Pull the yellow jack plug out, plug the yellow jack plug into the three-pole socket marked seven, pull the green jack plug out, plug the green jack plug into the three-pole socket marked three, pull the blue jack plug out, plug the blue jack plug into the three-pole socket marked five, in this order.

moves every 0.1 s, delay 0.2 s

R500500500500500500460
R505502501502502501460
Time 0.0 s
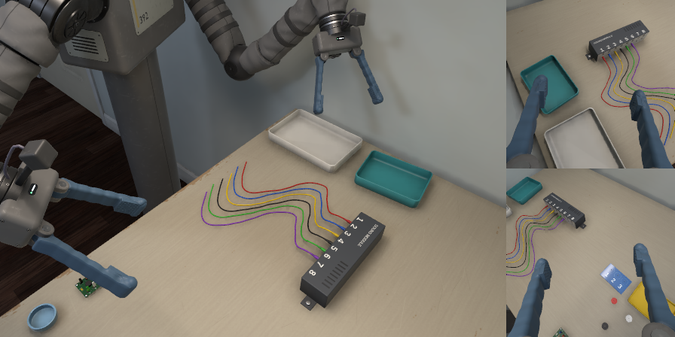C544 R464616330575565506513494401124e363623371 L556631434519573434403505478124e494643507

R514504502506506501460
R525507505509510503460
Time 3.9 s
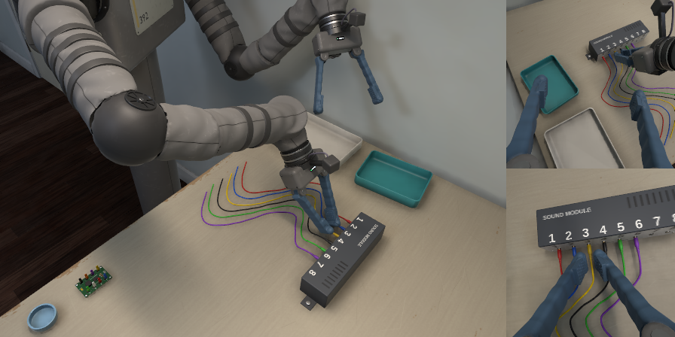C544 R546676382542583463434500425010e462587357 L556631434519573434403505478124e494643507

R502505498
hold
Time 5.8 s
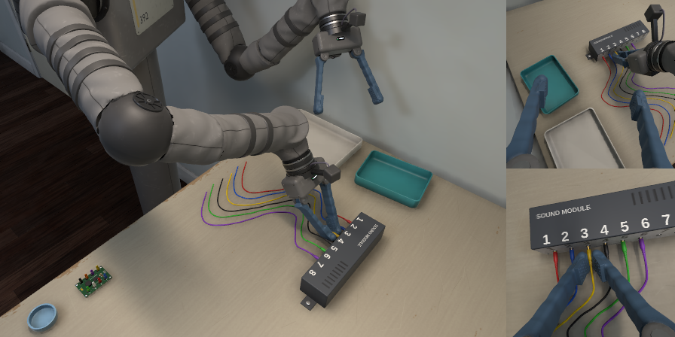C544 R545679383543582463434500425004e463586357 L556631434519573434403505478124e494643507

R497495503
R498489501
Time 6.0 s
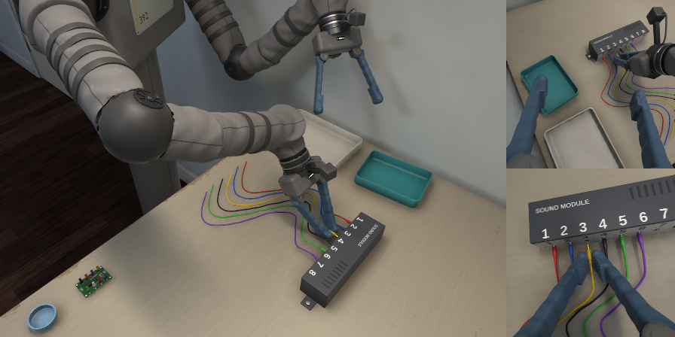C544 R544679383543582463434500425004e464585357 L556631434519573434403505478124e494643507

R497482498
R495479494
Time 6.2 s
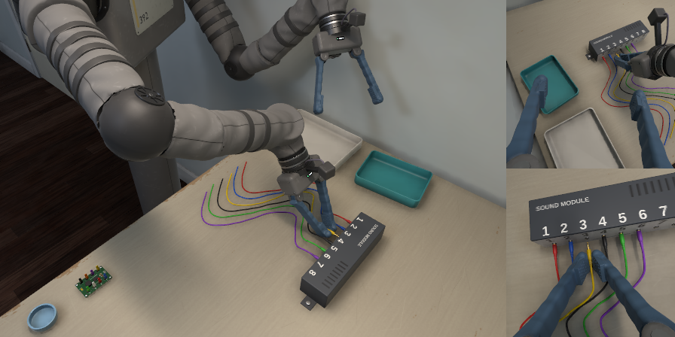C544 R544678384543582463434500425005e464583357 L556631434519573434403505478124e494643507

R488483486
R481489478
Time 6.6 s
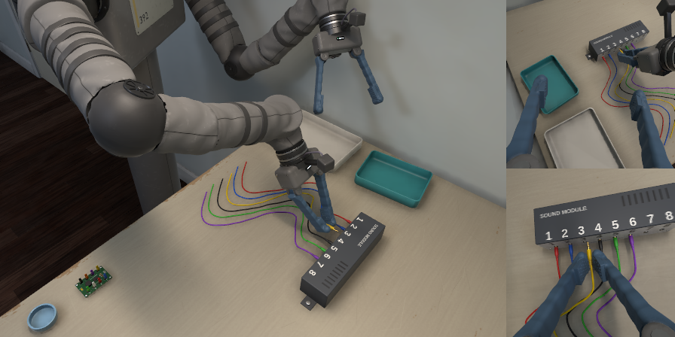C544 R541672381543582463434500425005e459580353 L556631434518573434403505478124e494643507

R470500467e464491482
R472503469e470489486
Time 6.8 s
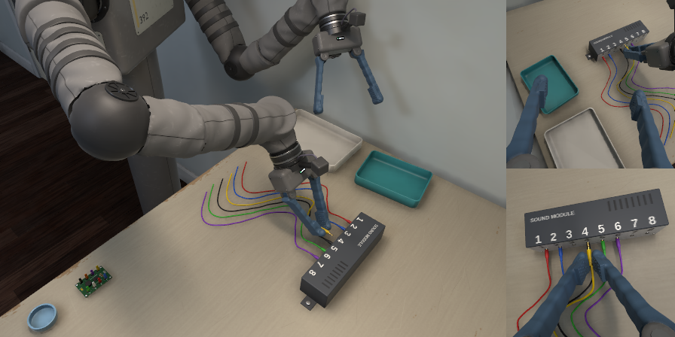C544 R537671376543582463434500425004e453579350 L556631434518573434403505478124e494643507

R479509477e483488492
R486516485e498487499
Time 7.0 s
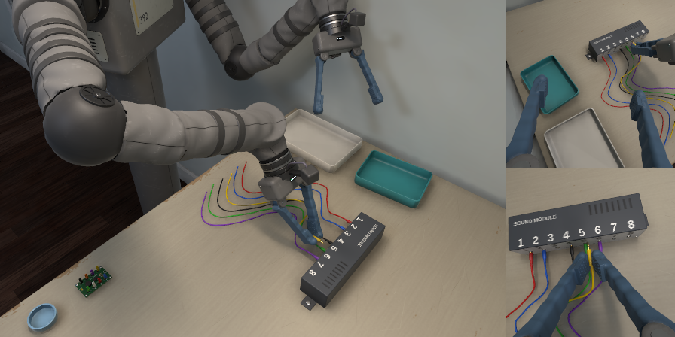C544 R532671371543582463434500425004e447577347 L556631434518573434403505478124e494643507

R492518493e510488504
R497517496e515490506
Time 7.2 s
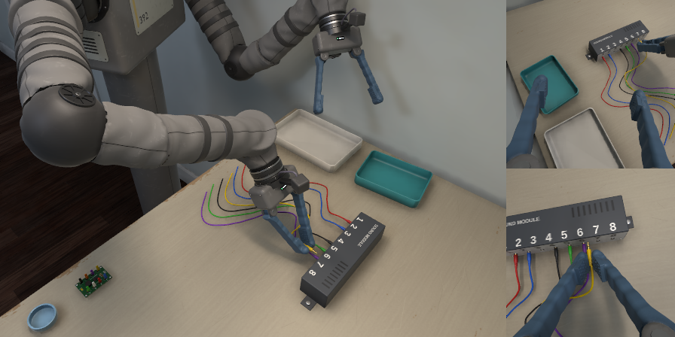C544 R529672367543582463434500425004e445576346 L556631434518573434403505478124e494643507

R499513498e512494505
R501509498
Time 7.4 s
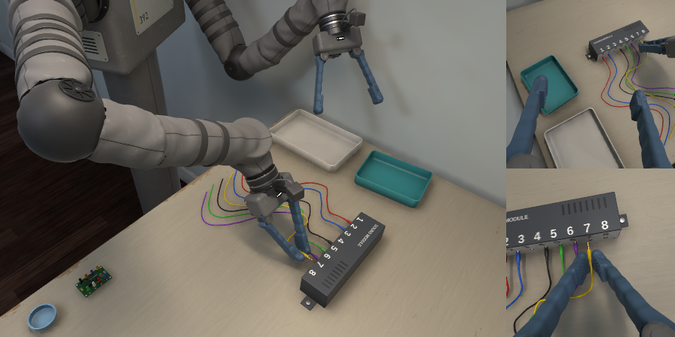C544 R527676366543582463434500425004e448573347 L556631434519573434403505478124e494643507

hold
hold
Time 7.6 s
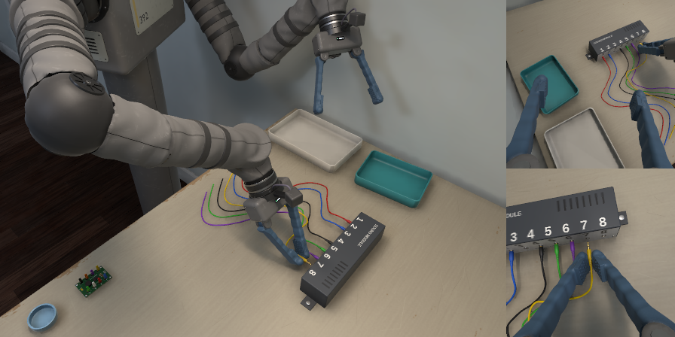C544 R527678365543582463434500425004e449573348 L556631434519573434403505478124e494643507

hold
hold
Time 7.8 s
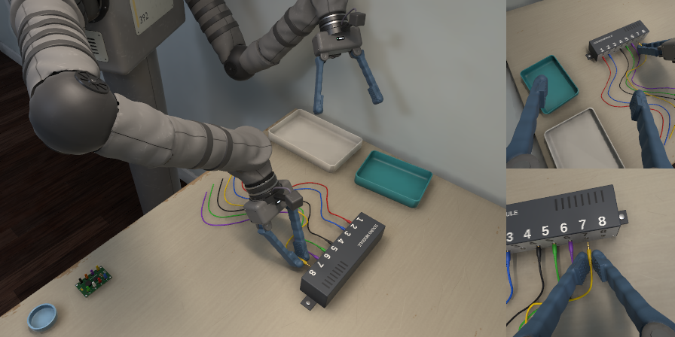C544 R527679365542582463434500425004e450573348 L556631434519573434403505478124e494643507

R502500499
R503500498
R503501498
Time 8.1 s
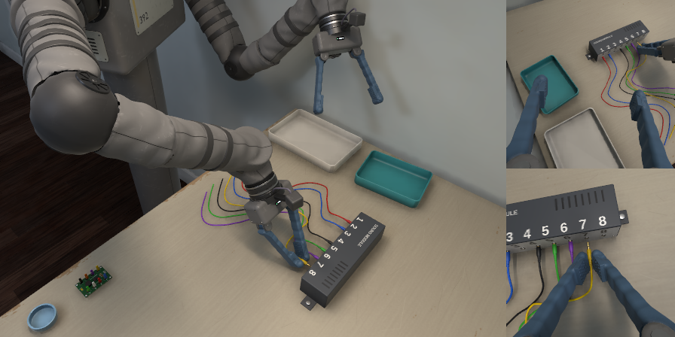C544 R527679365542582463434500425004e450573348 L556631434519573434403505478124e494643507

R503500497e497505499
R503500497e496507498
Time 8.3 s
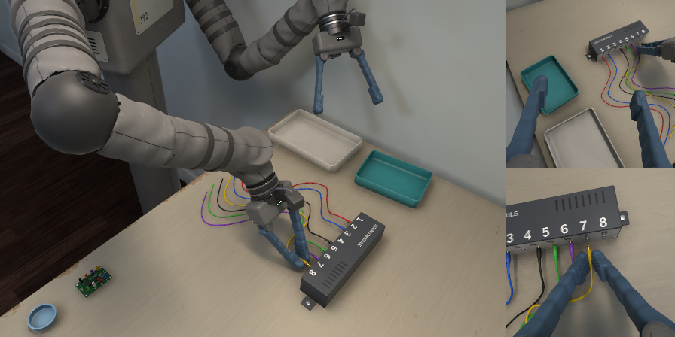C544 R528679365542582463434500425004e450573348 L556631434519573434403505478124e494643507

R503500497e495508498
Re496506499
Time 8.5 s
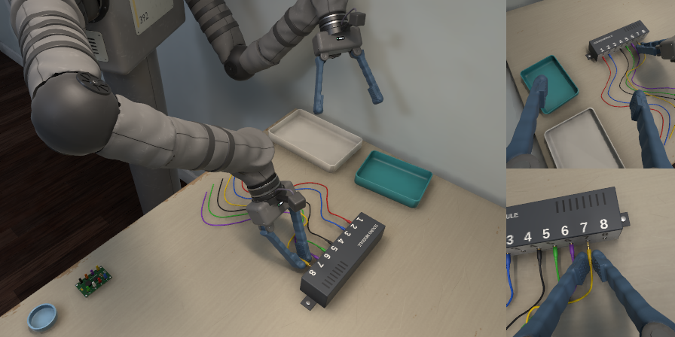C544 R528679364542583463434500425004e449574348 L556631434519573434403505478124e494643507

hold
hold
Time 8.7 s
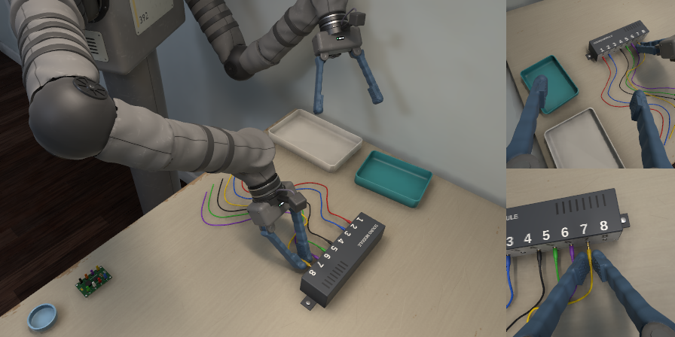C544 R529679364542583463434500425004e448575348 L556631434519573434403505478124e494643507

hold
R502500498
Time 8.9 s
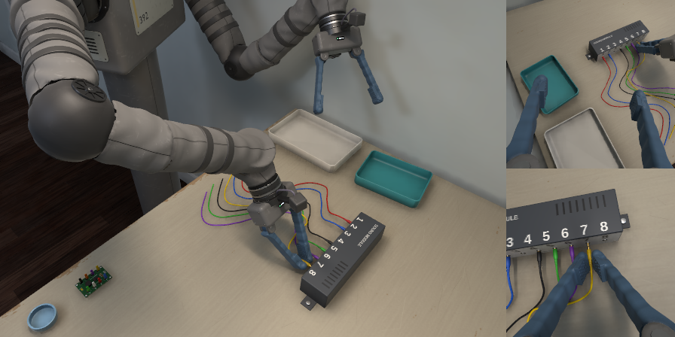C544 R529679364542582463434500425004e448576347 L556631434519573434403505478124e494643507

R504500496
R505500495
R506500494
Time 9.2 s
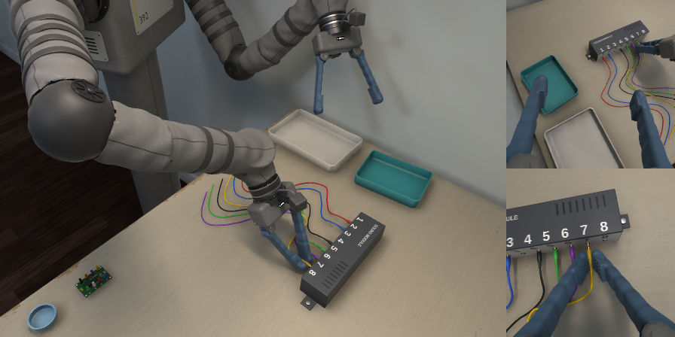C544 R529679364542582463434500425004e448576347 L556631434519573434403505478124e494643507

R507500494
R508500493
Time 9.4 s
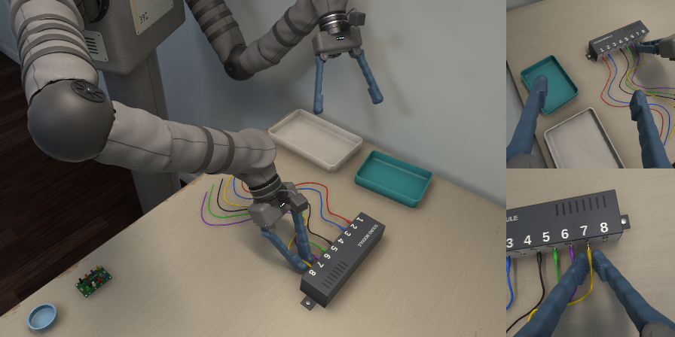C544 R529679364542583463434500425004e448576347 L556631434519573434403505478124e494643507

R509500492
R510500491
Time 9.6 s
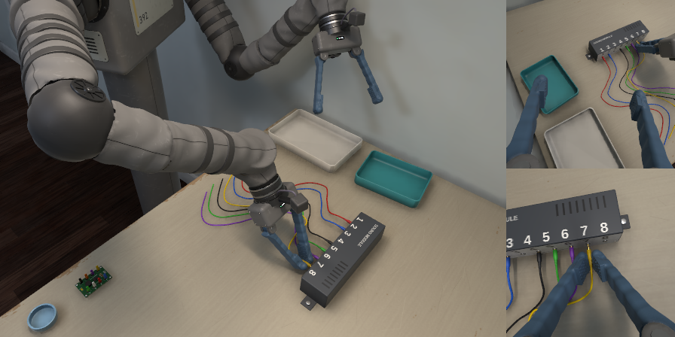C544 R529679364542583463434500425004e448576347 L556631434519573434403505478124e494643507

hold
hold
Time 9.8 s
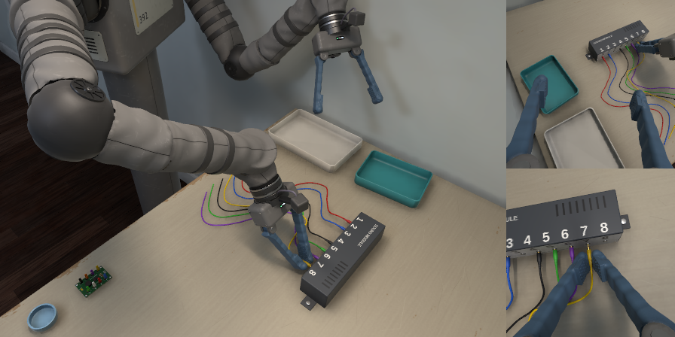C544 R529679364542583463434500425004e448576347 L556631434519573434403505478124e494643507

hold
R505500495
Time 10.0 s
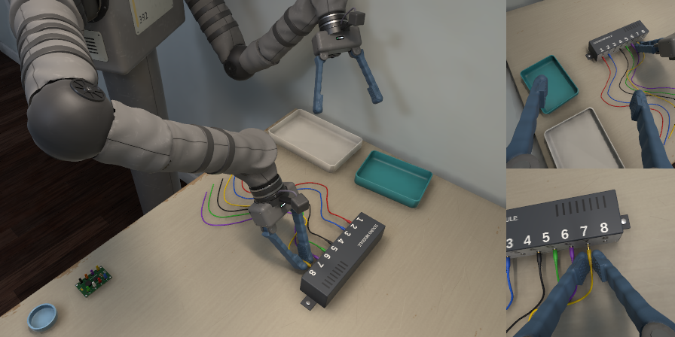C544 R529679364542583463434500425004e448576347 L556631434519573434403505478124e494643507

R501500498500500500500
R500500500502500501500
R499499501503500503500
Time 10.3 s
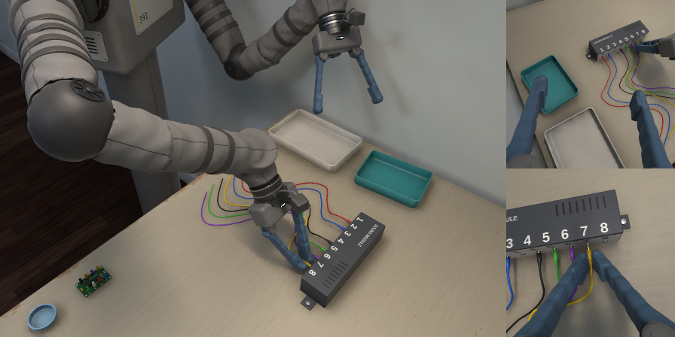C544 R529679364542583463434500425004e448576347 L556631434519573434403505478124e494643507

hold
hold
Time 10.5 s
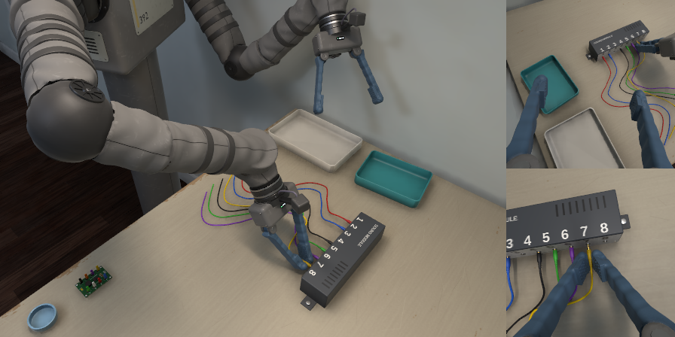C544 R529679364541584465434500425004e448575347 L556631434519573434403505478124e494643507

hold
R499500501
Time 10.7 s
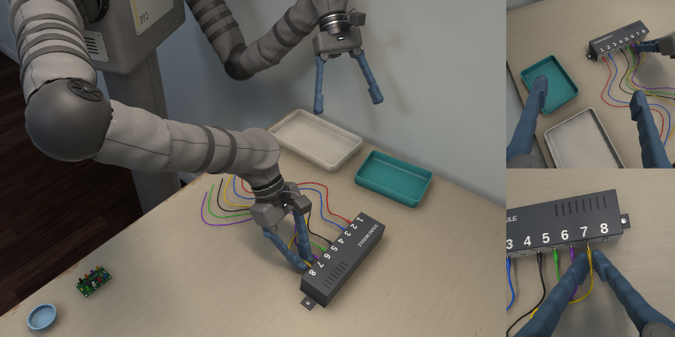C544 R529679364540585465434500425004e448575347 L556631434519573434403505478124e494643507

hold
hold
hold
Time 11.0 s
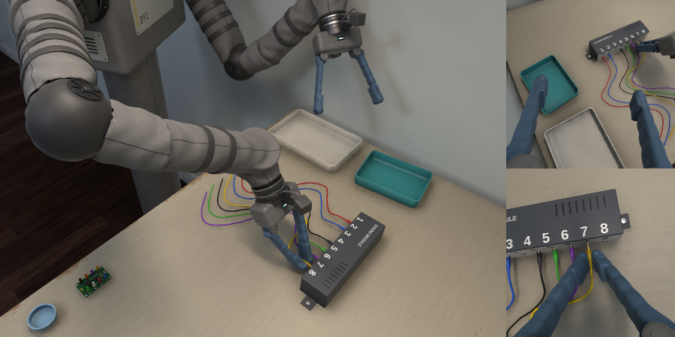C544 R529679364539585465434500425004e448575347 L556631434519573434403505478124e494643507

R502500498
R504499496
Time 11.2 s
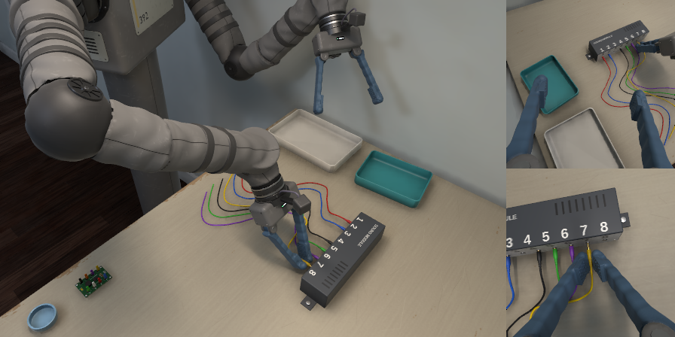C544 R529679364540585465434500425004e448575347 L556631434519573434403505478124e494643507

R505499495
R506500494
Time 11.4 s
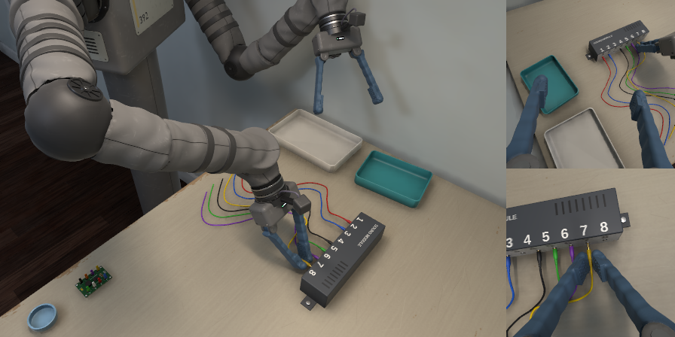C544 R529679364539585466434500425004e448575347 L556631434519573434403505478124e494643507

R506500494
R506500494
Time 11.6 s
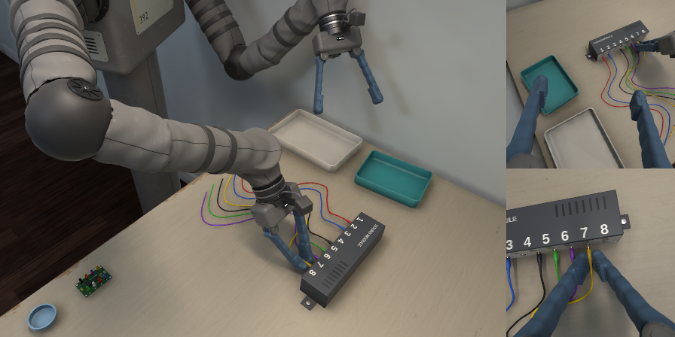C544 R529679363539585466434500425004e448575347 L556631434519573434403505478124e494643507

R507500494
R506500494
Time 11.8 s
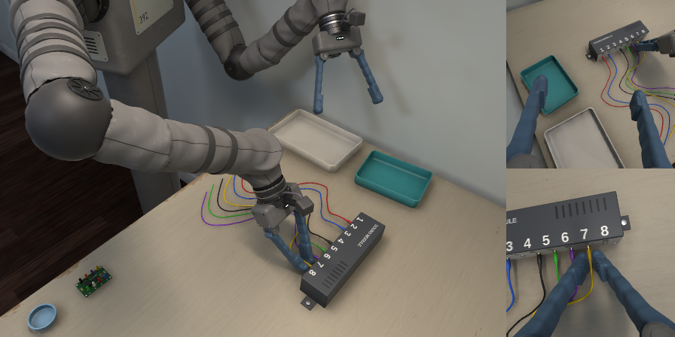C544 R530679363539585466434500425004e448575347 L556631434519573434403505478124e494643507

hold
hold
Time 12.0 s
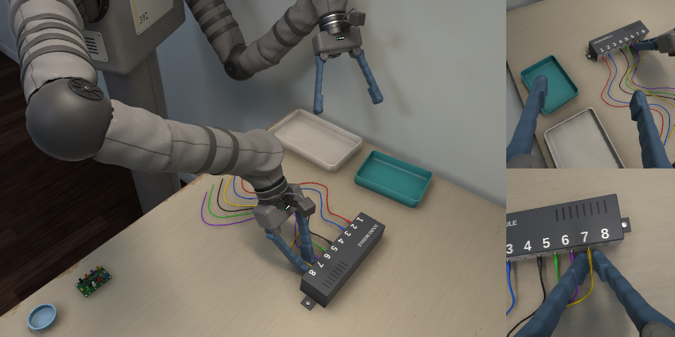C544 R530679363539585466434500425004e448575347 L556631434519573434403505478124e494643507

hold
R503500497
R501500499500500500510
R501500499500500500504
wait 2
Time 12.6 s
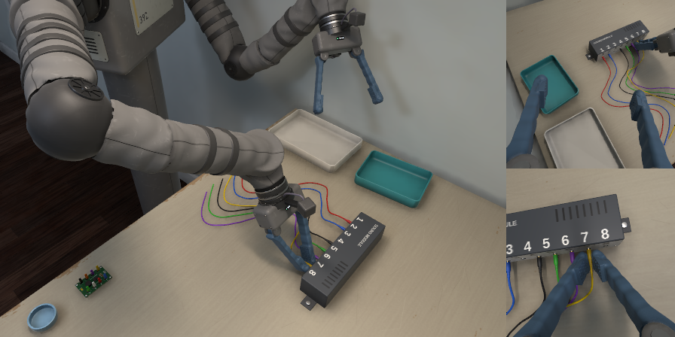C544 R530679363539586466434500425004e448575347 L556631434519573434403505478124e494643507

hold
hold
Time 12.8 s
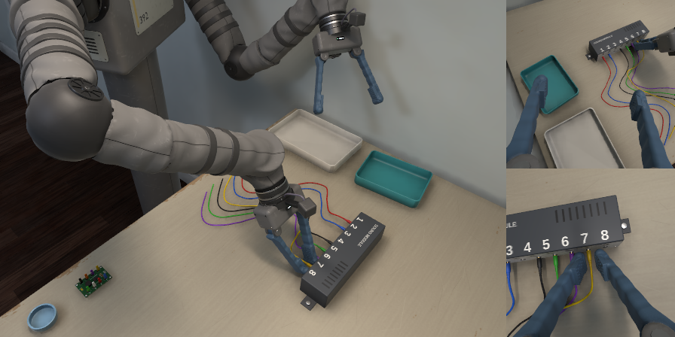C544 R530679362539586466434500425010e448575347 L556631434519573434403505478124e494643507

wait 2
R498495502499500499500
R496489503e498492499
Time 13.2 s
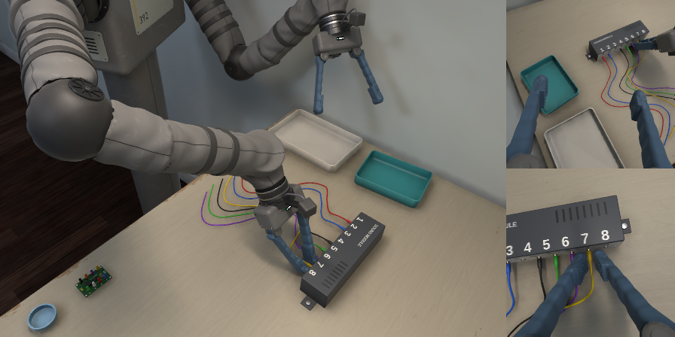C544 R531679362539585466434500425010e448575347 L556631434519573434403505478124e494643507

R497483505498500498500
R500481507
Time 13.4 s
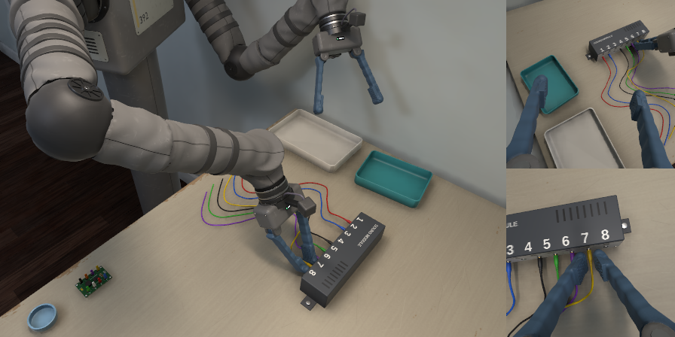C544 R530678363540585465434500425010e447574347 L556631434519573434403505478124e494643507

R506484513
R513489518499500499500
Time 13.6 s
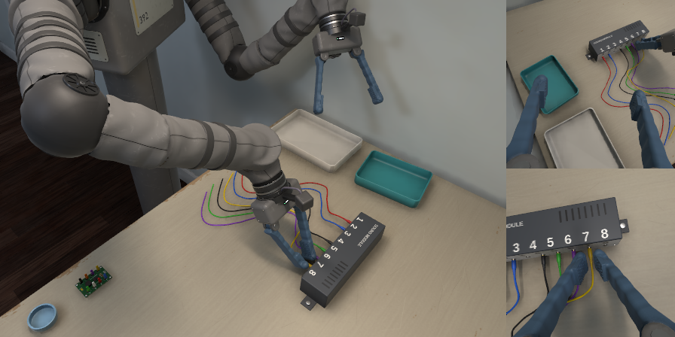C544 R530674364541584464434500425010e447572347 L556631434519573434403505478124e494643507

R518495522498501498500
R519502522
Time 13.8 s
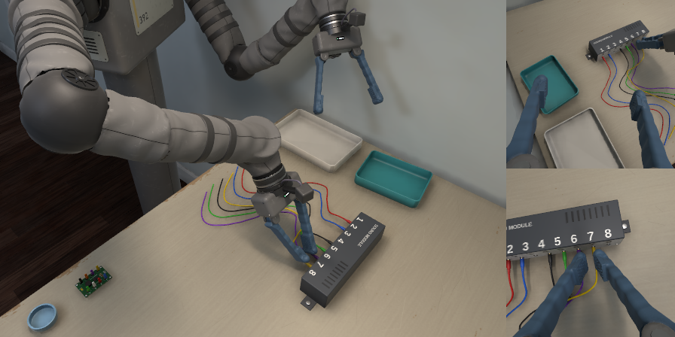C544 R531672367541584464434500425010e449571348 L556631434519573434403505478124e494643507

R516509516
R512514509e517508510
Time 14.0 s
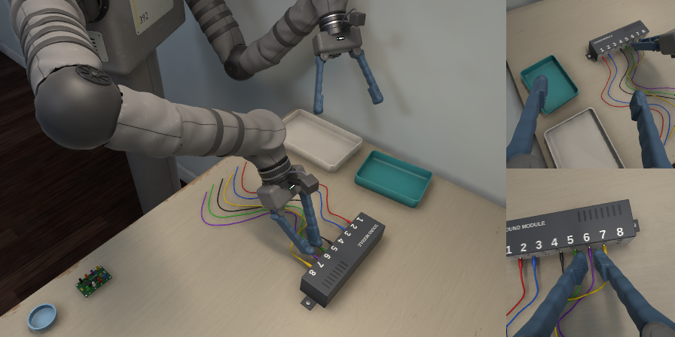C544 R534672370542583463434500425010e453572350 L556631434519573434403505478124e494643507

R508516502e511508507
R506515499
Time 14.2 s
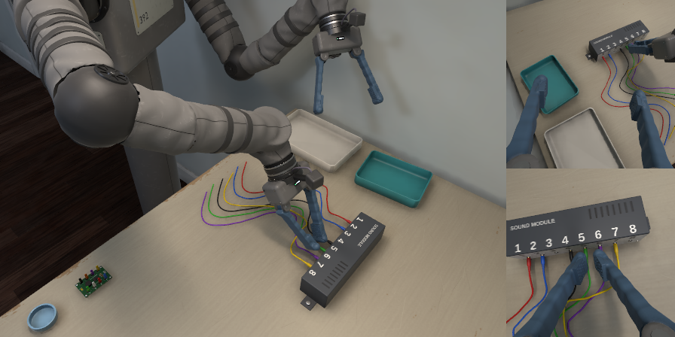C544 R536673372542583463433500425010e455573351 L556631434519573434403505478124e494643507

R504511498
R502508498
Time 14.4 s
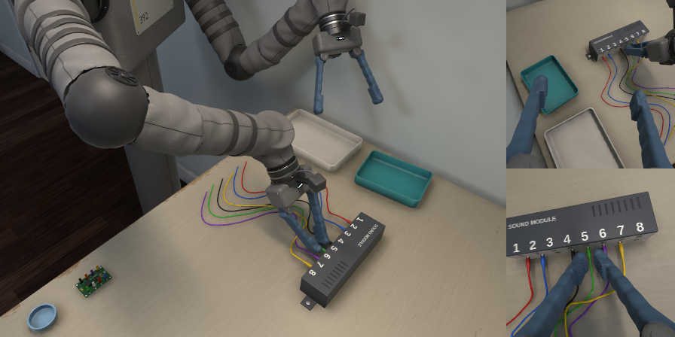C544 R538677372542583462433500425010e458575353 L556631434519573434403505478124e494643507

hold
R501502499
